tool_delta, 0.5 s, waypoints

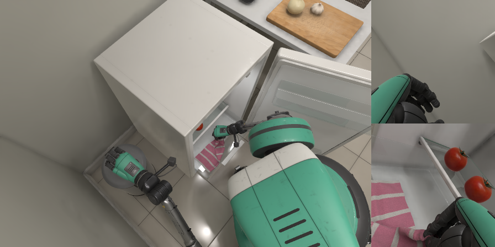R 136 1464 522, -6 100 3, -99 -6 10, 0, tips 14 41 123, 22 50 126, 4 50 125, -13 47 122, -28 49 109. L -279 834 238, -57 70 43, 56 72 -41, 20, tips 15 -29 125, 21 -64 125, 4 -64 125, -12 -65 122, -28 -68 109. Camera 1637, -4 92 39, 100 5 0

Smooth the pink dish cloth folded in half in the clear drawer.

R520500461475492492500t508539475i495473485m501488493r500500500l500500500 L500501500499500501501t500501500i500500500m500500500r500500500l500500500
